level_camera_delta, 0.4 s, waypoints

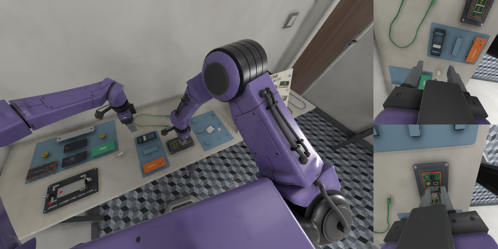R -24 632 341, 1 100 0, 51 -1 -86, 25. L -274 509 366, 1 100 0, 41 0 -91, 62. Base. Head -17 54. Camera 1532, 0 81 58, 100 0 0

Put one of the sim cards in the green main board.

R480508500500513500498 L501500501 B500500500
